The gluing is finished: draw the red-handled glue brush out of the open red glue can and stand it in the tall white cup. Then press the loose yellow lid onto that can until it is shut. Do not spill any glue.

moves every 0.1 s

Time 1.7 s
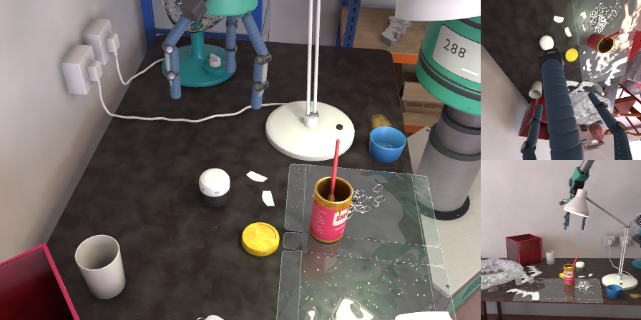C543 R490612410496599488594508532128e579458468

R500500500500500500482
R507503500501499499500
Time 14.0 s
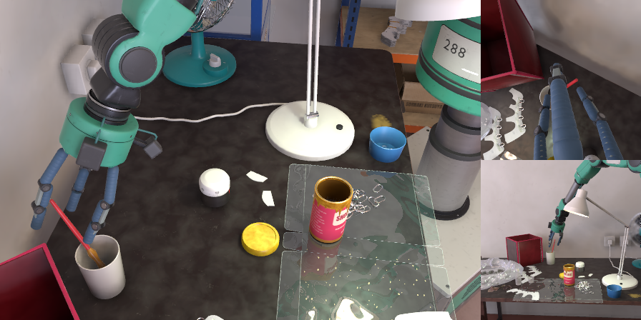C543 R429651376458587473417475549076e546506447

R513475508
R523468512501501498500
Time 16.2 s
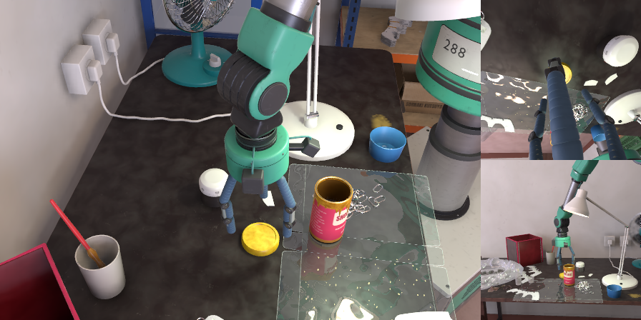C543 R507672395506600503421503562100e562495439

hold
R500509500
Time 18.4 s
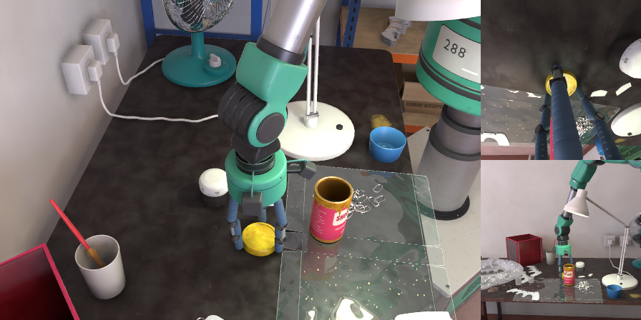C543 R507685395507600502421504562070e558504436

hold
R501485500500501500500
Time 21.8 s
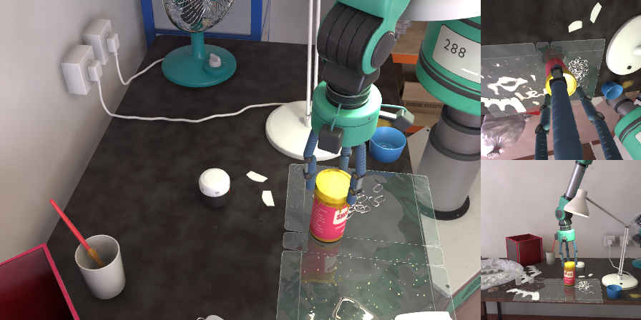C543 R540655401506600508447496585070e584473444

R500501502
hold
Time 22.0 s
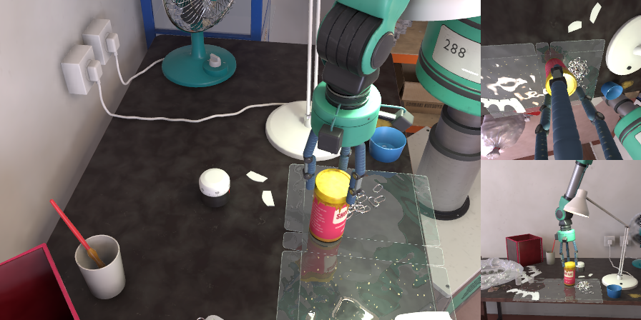C543 R540655402506600508447496585070e584473444

R501501501
R501501502499500500500
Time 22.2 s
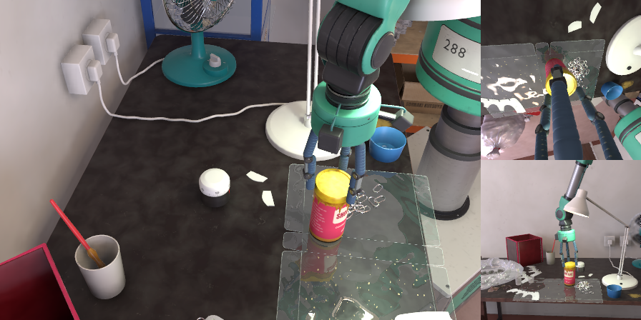C543 R540655402505600508447496585070e584473444

R500501502
R500501502498500499500
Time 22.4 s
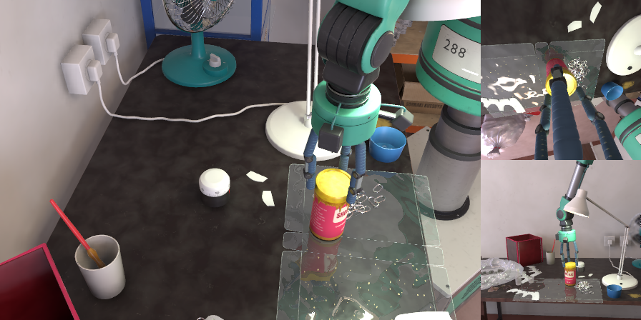C543 R540656402505600507447497585070e584473444

R500501501498500499500
R500500501497500500500
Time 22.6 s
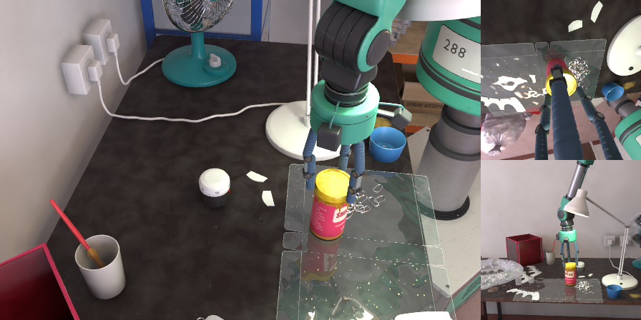C543 R540656403506600506447499585070e583473445

R500501500497500500500
R500501500497500499500
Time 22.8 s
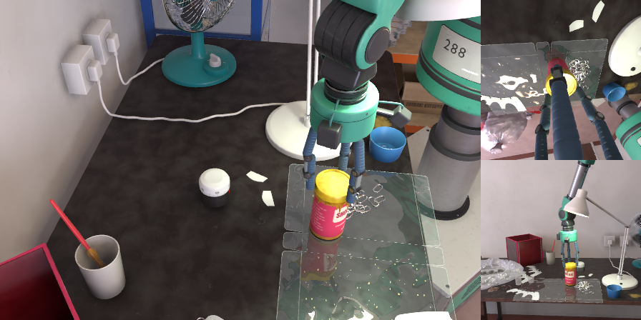C543 R540656403506600503447501585070e583473446

R500500500497500499500
R500500501
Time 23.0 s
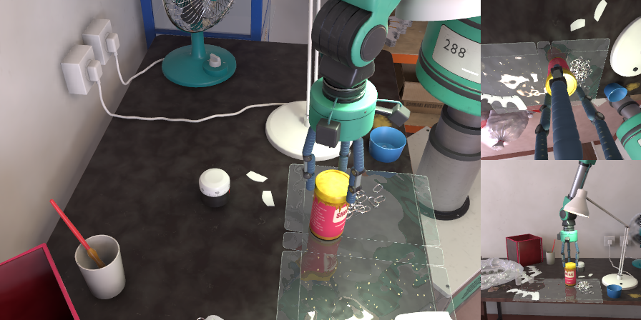C543 R540656403507600501447503585070e583473447

hold
hold
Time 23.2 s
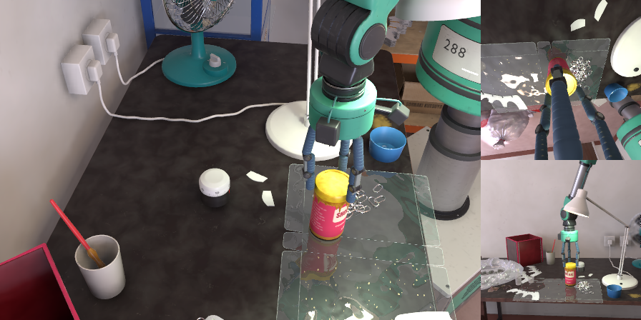C543 R540656403507600500447504585070e583472447

R500502500
R500504500
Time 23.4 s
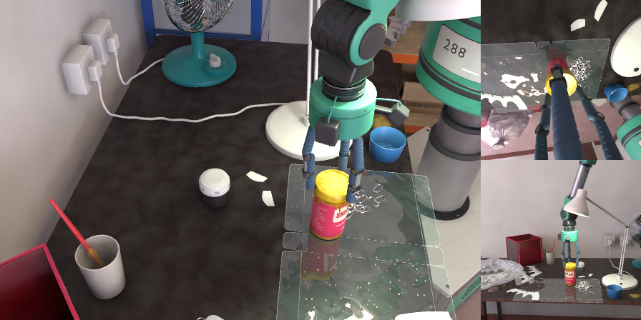C543 R540656403507600500447504585070e583473447

R500505500
R500507500
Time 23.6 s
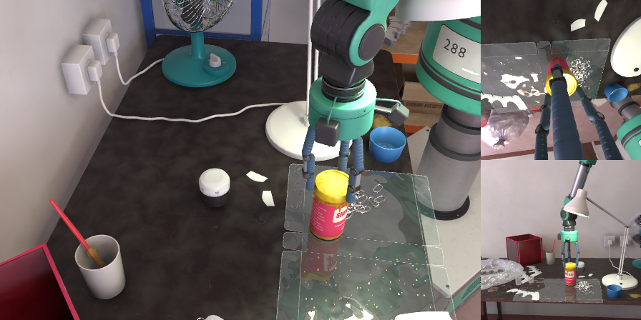C543 R540656403507600500447504585070e583473447

hold
R500507500
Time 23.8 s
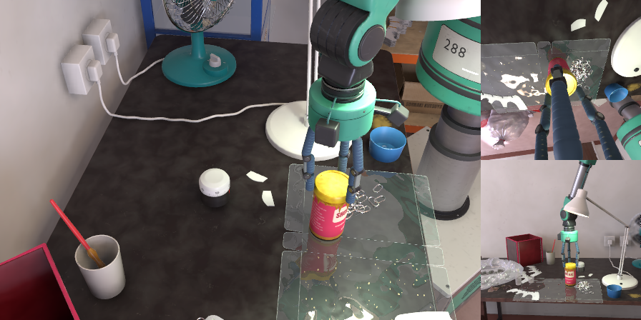C543 R540657403507600500447504585070e583473447

hold
hold
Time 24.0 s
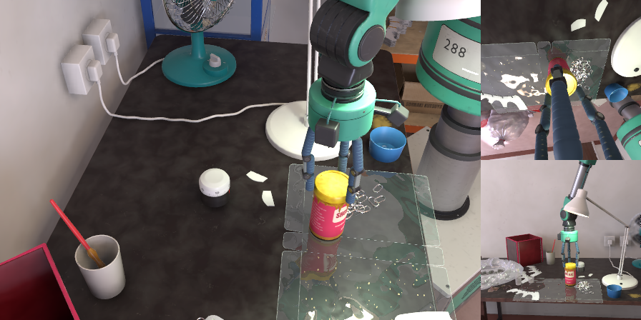C543 R540657403507600500447504585070e583473447

R500504500
R500501500
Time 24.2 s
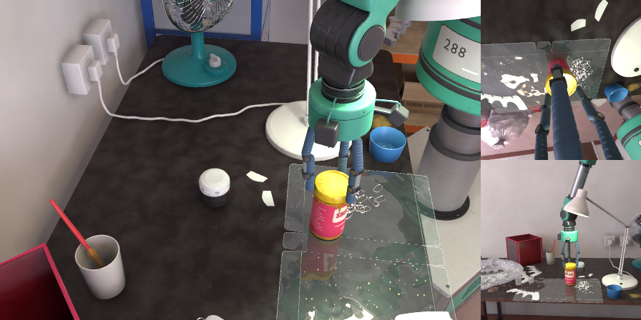C543 R540657403507600500447504585070e583473447

R500498500
R500495500
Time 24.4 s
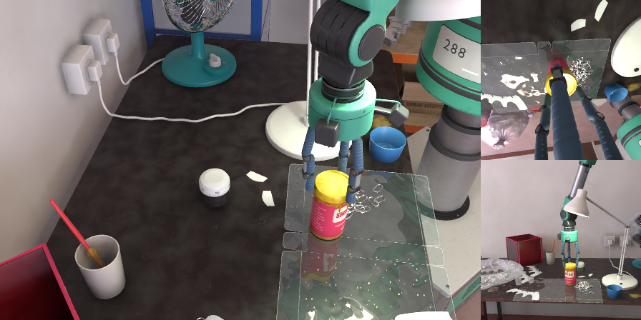C543 R540656403507600500447503585070e583473447

R500495500
hold
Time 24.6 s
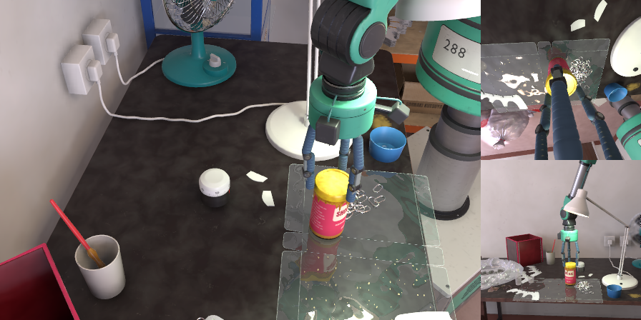C543 R540655403507600500447503585070e583472447

hold
hold
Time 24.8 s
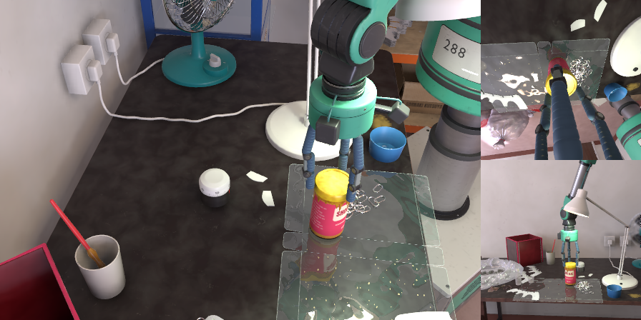C543 R540655403507600500447503585070e583472447

R500501500
R500504500500500500526
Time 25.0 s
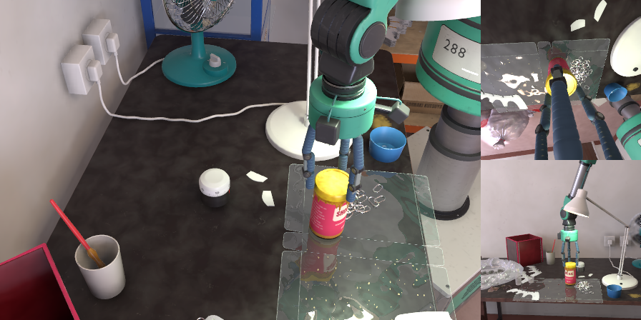C543 R540656403507600500447503585070e583472447

hold
hold
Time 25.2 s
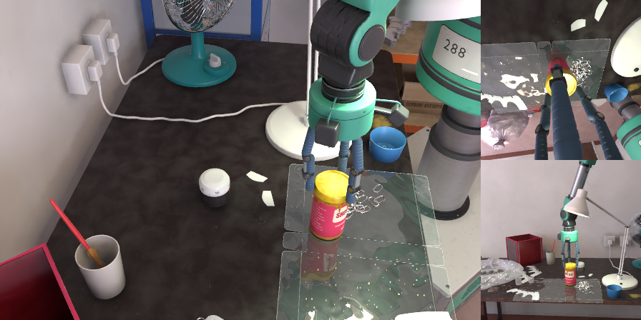C543 R540656403507600500447503585072e583473447

hold
hold
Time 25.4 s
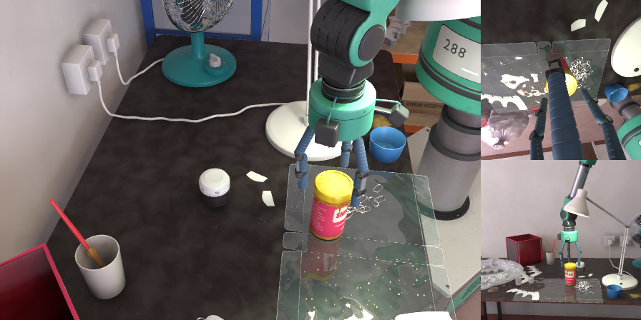C543 R540656403507600500447503585096e583473447

hold
R500500500
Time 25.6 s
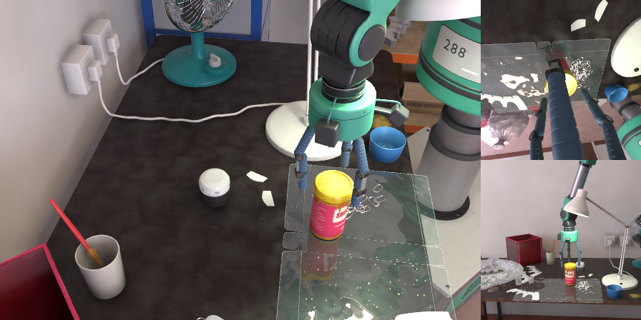C543 R540656403507600500447503585096e583473447

hold
hold
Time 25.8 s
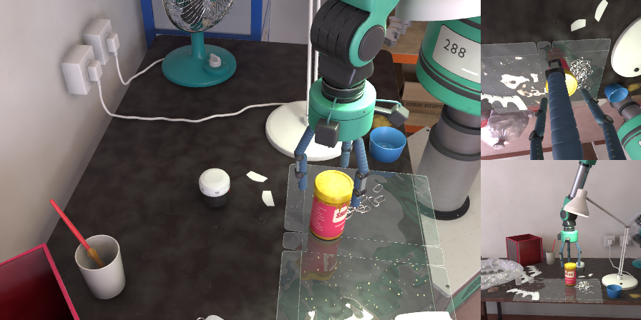C543 R540657403507600500447503585096e583473447

R499487499
R496475497
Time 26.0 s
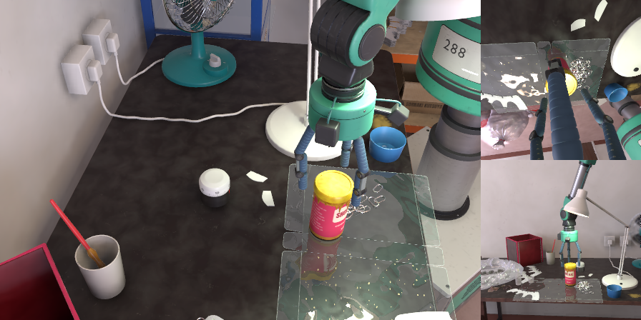C543 R540655403507600500447503585096e583472447

R487467490
R478468483500501500500
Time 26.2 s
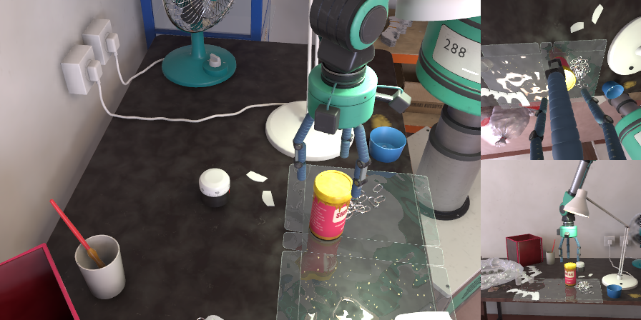C543 R538648401507600500447504585096e585468449

R472469479
R473472479
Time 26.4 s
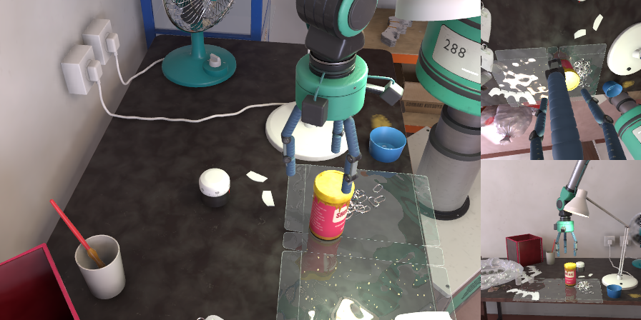C543 R532641397506600500448504585096e585467450

R477478482
R483485487
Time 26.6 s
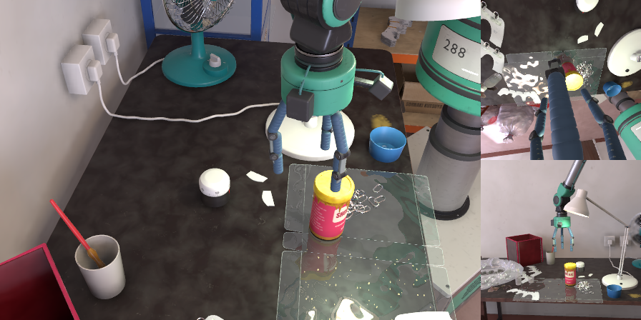C543 R527637393507600500448504585096e584467449

R491492493
R497497497500501500500
